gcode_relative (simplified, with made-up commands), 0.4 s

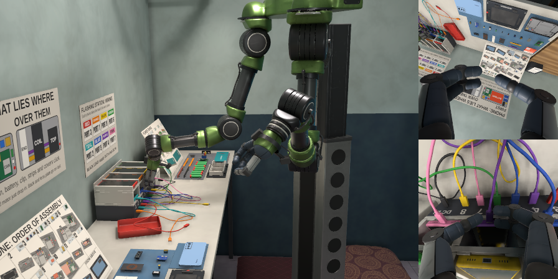R 527 -422 85, 16 -16 -97, 39 92 -8, 16, tips 0 -17 130, 12 16 131, -12 16 129. L 425 449 396, 56 -47 -68, 41 87 -26, 20, tips 0 19 129, 12 -18 130, -12 -18 131. Base. Camera 811 1475 735, -28 -93 -23, -95 30 -3

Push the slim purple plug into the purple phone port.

T1 G91 G1 X-5.2 Y1.0 Z-6.9 A3.0 B-2.5 C0.2 S18.0
T1 M100 (middle) 0.0 -2.5 0.3
T2 G91 G1 X0.3 Y0.1 Z-0.2 A0.0 B0.0 C0.0 S20.1
